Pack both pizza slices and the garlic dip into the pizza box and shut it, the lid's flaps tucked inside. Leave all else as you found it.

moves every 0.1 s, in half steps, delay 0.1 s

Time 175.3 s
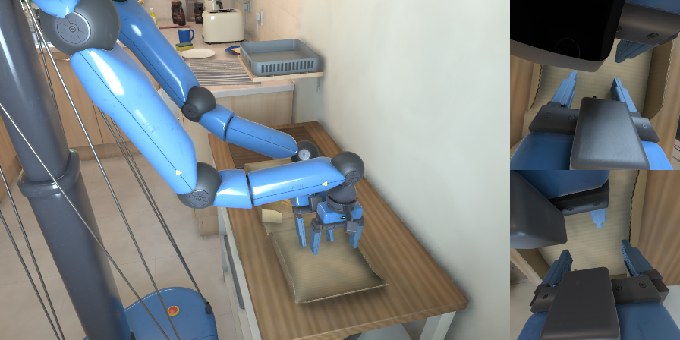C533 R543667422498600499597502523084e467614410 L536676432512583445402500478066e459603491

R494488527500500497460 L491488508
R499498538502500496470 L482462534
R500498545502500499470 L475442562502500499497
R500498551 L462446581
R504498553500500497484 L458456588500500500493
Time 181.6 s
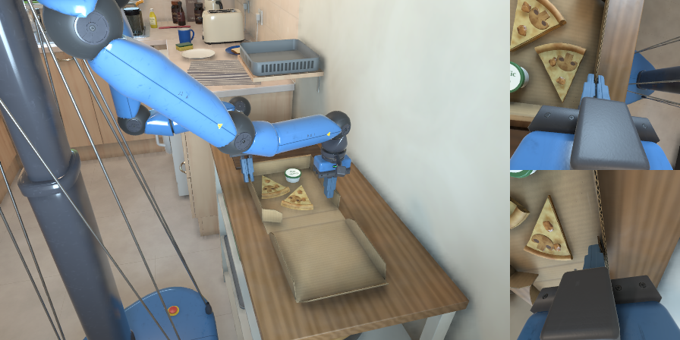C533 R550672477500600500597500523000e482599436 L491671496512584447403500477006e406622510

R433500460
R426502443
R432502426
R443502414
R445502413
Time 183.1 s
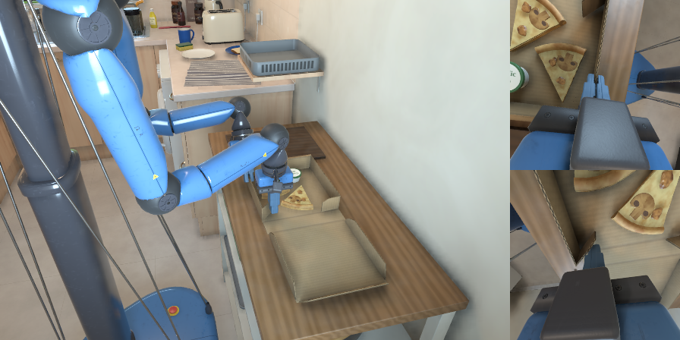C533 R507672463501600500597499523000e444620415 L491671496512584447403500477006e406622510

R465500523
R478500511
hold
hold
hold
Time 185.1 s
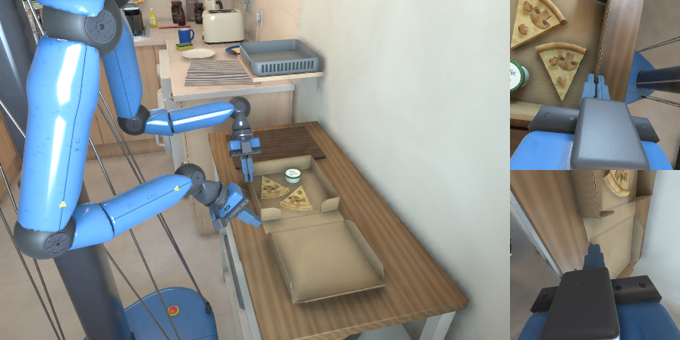C533 R499668440573566517565425515000e401611375 L491671496512584447403500477006e406622510

R517530447508500469500
R518528457505500482500
R520524469502500493500
R517514483
R506506492
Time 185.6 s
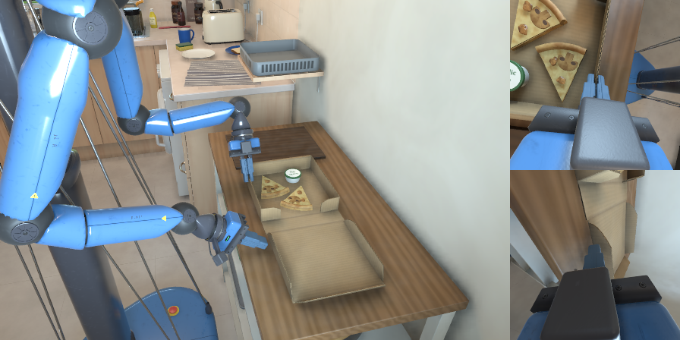C533 R503675430582554520553416512000e392610383 L491671496512584447403500477006e406622510

R503502497
hold
hold
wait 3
R503500500
hold
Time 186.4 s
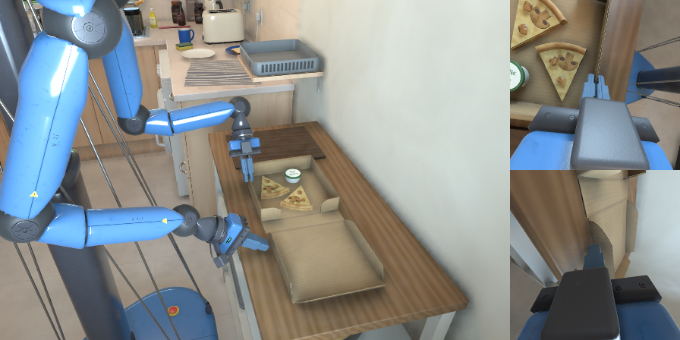C533 R503675429582554519553416512000e391610384 L491671496512584447403500477006e406622510

hold
hold
R498500501500502500500 L502496499498502501500
R497500500 L503488500498502504500
L506476500498500510500
R500500500 L506468500498500515500
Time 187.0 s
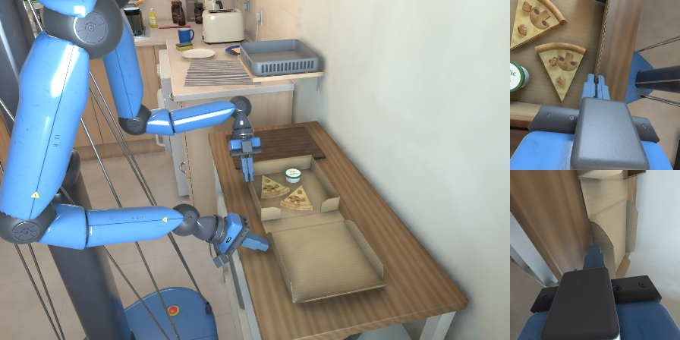C533 R503675429582554519553416512000e392610383 L492669496510584446403497478006e409622510

R501502502 L507464502496500517500
R503502500 L508464503496500517500
R506500500 L507470502496500514500
R507500502 L506480500496500511500
R518500505 L503490500
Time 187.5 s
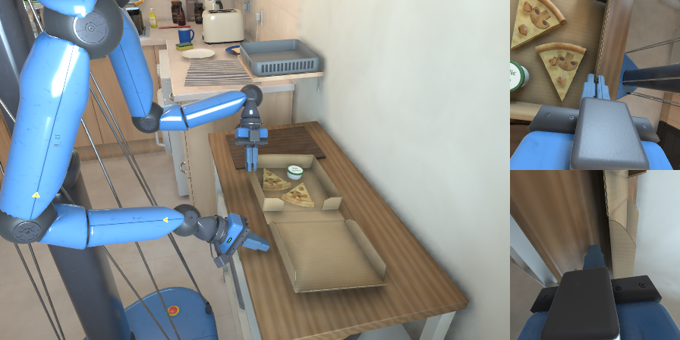C533 R504675430582554519553416512000e392610383 L494661497498583444404482478006e418621513

R531500508 L501496502
R538498509
R538498509 L498502501
R522500504 L496514498502500493500
R506498500 L492528497504500486500
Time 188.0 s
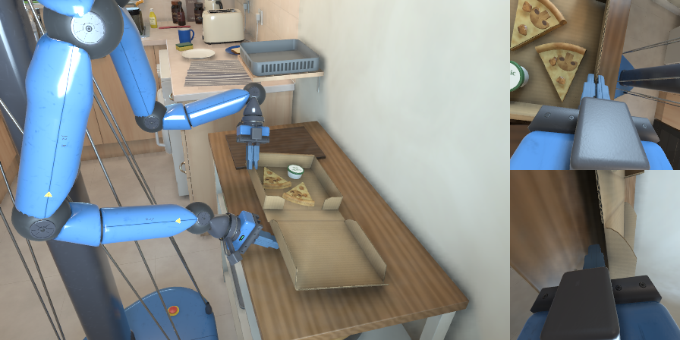C533 R513675432582554519553416512000e397614389 L494661497497582444404481478006e417621512

R496494501 L487536498504500480500
R493490501 L487542498506500479500
R496490501 L493540498504500483500
R497488503 L496536498504500489500
R500478506500498500500 L497522500
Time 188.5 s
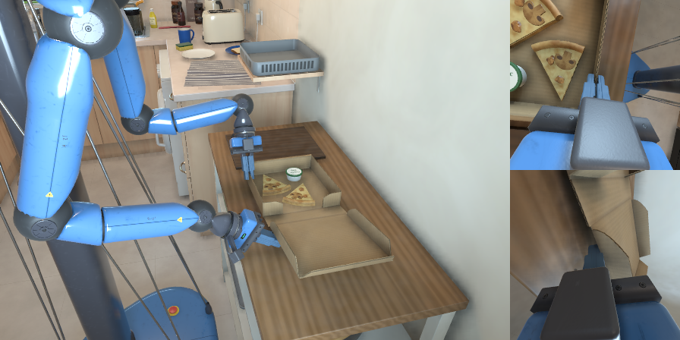C533 R512674432582554519553416512000e397613388 L492670496511583446403498478006e407622510

R502466509500494500500
R500460516500488500500 L497516503
R500456524498482501500
R498456531497474503500
R496456538494468502500
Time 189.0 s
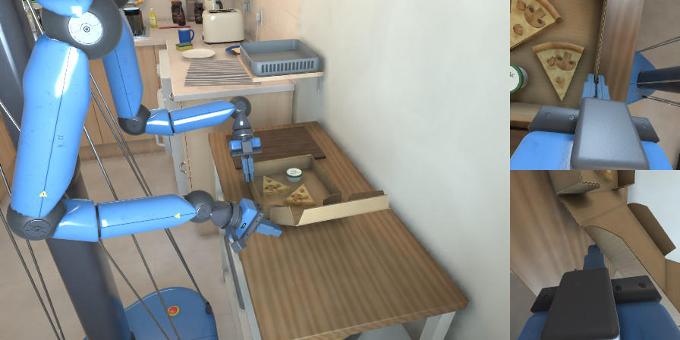C533 R511664435579555527552417519000e394612389 L492671496513584447403501478006e407622510

R495462542491466502500
R495470542487466501500
R498474540486466499500
R500480540486464499500
R502484538487466498500
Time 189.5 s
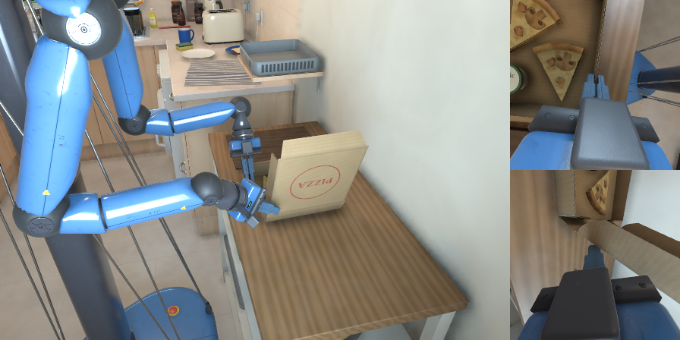C533 R510655445566561544544421543000e397614393 L492671496512584447403500478006e407622510

R503488537486466496500
R504490534486466496500
R504492531486468496515
R504496523486474496500
R505500517486480499532
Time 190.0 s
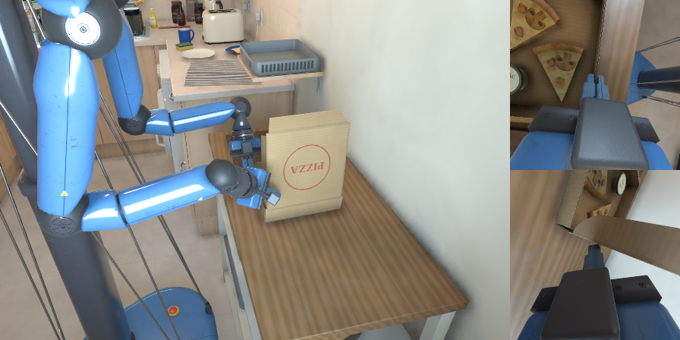C533 R510653454553565554524427564000e405617396 L492671496512584447403500478006e407622510

R505502512481486503500
R506504510478490506527
R506506510477490507500
R506504510480490507517
R507506508480492507500
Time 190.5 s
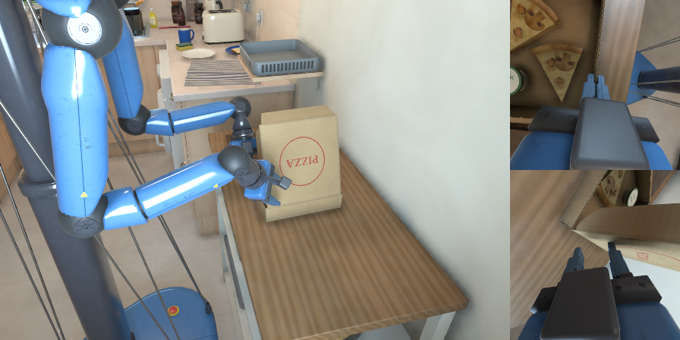C533 R512653456543577547517442579054e415620398 L492671496513584447403501477006e407622510

R507506508480490507515
R507508508481490509500
R508506509481490509506
R509506511480490510500
R509506513481490509500
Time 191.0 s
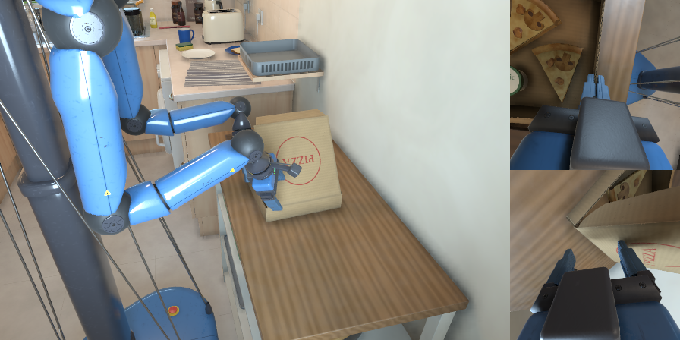C533 R513654458532587536512458590082e426621402 L492671496513584447403501477006e407622510

R508504512487494506500
hold
hold
hold
R514502507498494501500 L494506500
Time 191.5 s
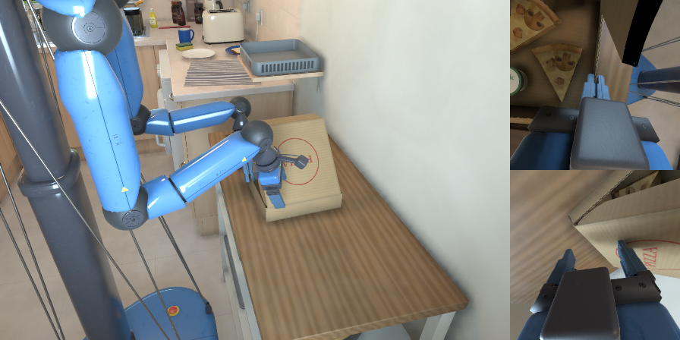C533 R514655460528591531510465593082e430622404 L492671496513584447403501477006e407622510

R525502510498488501500 L494500500498500501516
R521502508
hold
R500500500499500498500
hold
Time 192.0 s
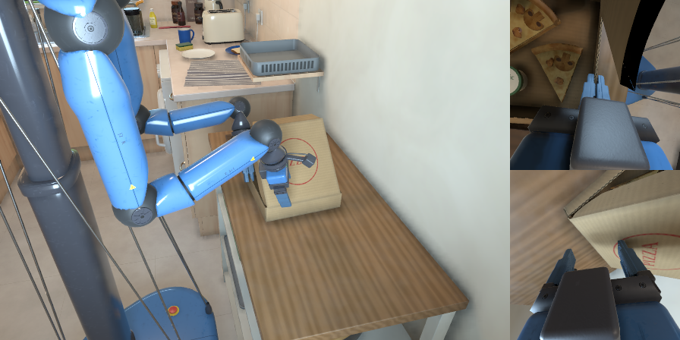C533 R518655461525591532505466594082e434622407 L492671496513584447403500477013e406622510

L500498500
R498502501500500500500 L501496504
L496480520
L491462538501500502500
R498506504 L489456563507498502500
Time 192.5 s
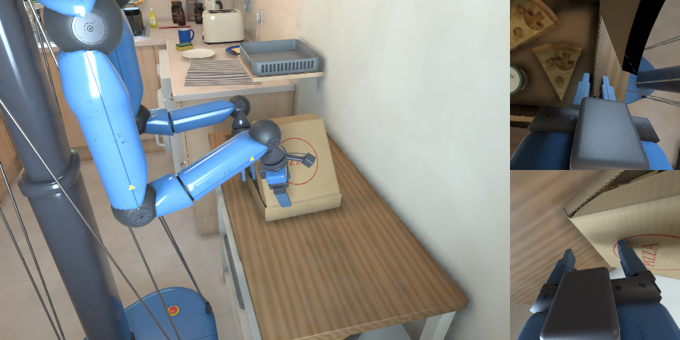C533 R518655461526591532504466594082e434622406 L491668499512584447403500477022e407622510

R497510508 L490460586514498504500
R495514512 L495470600521496506500
R495516515 L503484604529494509500
R495520515 L516494582542496514500
R496520514 L529500551551498516500
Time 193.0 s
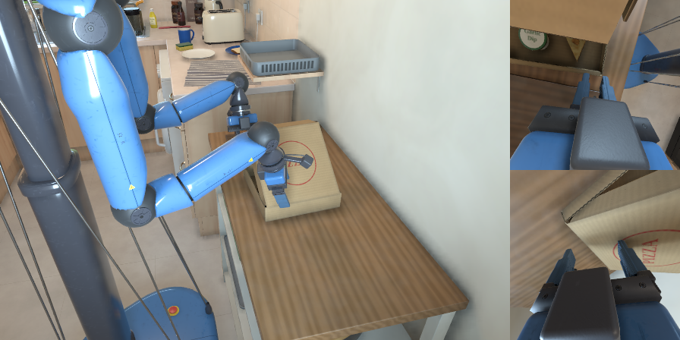C533 R517658464526591532505466594082e434622406 L490660524509593465404500473022e414621513

R496520511 L534504523550498514500
R497518508 L532504503543500513500
R498516507 L520502498528500507500
R498512504
R500506503 L500500500
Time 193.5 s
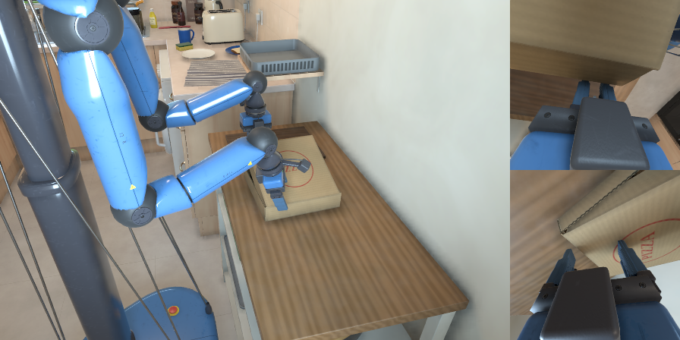C533 R516663467526591532504466594082e434622406 L497661528499600500404500473022e421620513

hold
L500500500
R500502500
hold
hold
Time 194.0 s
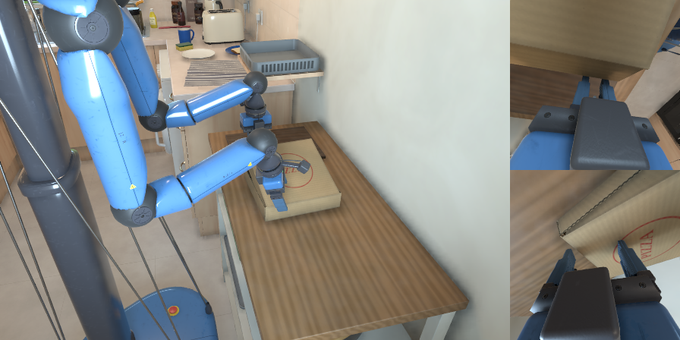C533 R516664467526591532504466594082e434622406 L497661528500600500404500473022e421620513

L499498496
R500502500 L498498491
L501502486
L503506482
L504510480496500498500
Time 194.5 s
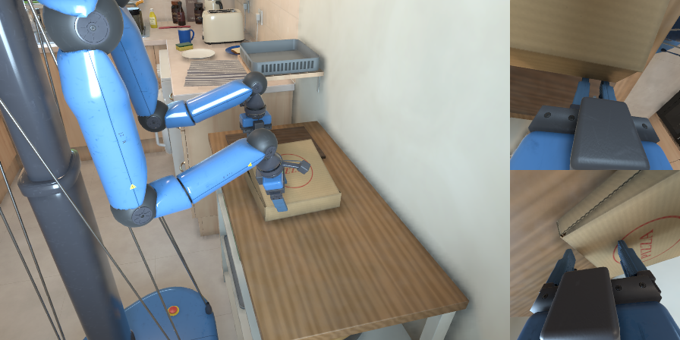C533 R516664467526591532504466594082e434622406 L497661526500600500404500472022e421621512

L506512479490500498500
L507512478487500498500
L509512476485500495500
L507510478481500493500
L507506481479500494500
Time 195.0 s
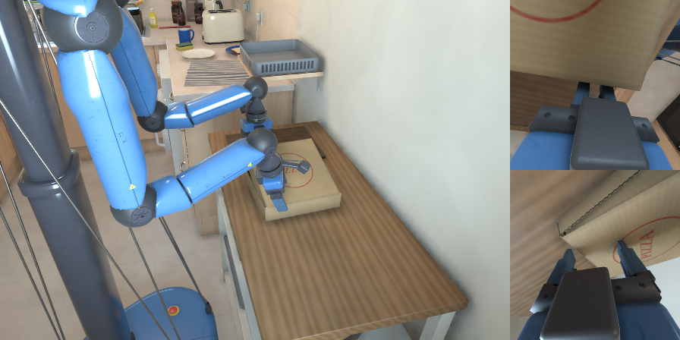C533 R516664467526591532504466594082e433622406 L499664520503599490404500472022e420621512

R500506500 L504502489483500496500
R500510500 L502500496489500496500
R500514500 L500500500492500497500
R500518500 L500500503492500497500
R500520500 L500500503493500498500
